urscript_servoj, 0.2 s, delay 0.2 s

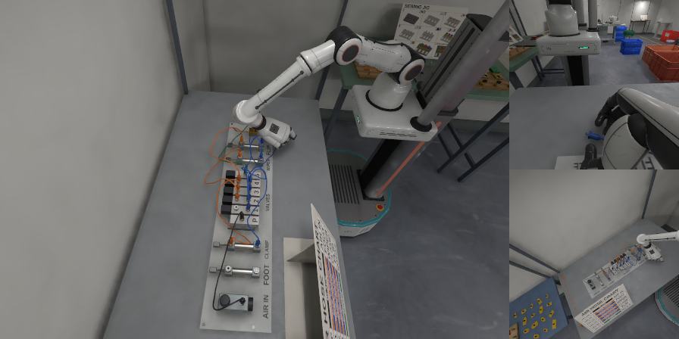R joints -21 64 63 -139 -119 93, 539 138 26, -11 -54 -83, -94 32 -9, 23, tips 24 36 155, 24 99 157, 9 62 105, -14 57 94, -31 55 85. Torso joints 558. Base. Camera 667 1008 903, -2 -60 -80, -100 -4 6
servoj([-0.3738, 1.1229, 1.1071, -2.4262, -2.0700, 1.6156])
rq_move(212)
set_thumb([0.024, 0.036, 0.155])
set_index([0.024, 0.099, 0.157])
set_middle([0.009, 0.062, 0.105])
set_ring([-0.014, 0.057, 0.094])
set_little([-0.031, 0.055, 0.085])
set_torso([0.558])
set_base([0.000, 0.000, 0.0000])

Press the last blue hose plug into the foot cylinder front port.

servoj([-0.3864, 1.1444, 1.1303, -2.4595, -2.0029, 1.5821])
rq_move(228)
set_thumb([0.024, 0.041, 0.155])
set_index([0.025, 0.090, 0.157])
set_little([-0.030, 0.055, 0.084])
set_base([0.000, 0.000, -0.0001])
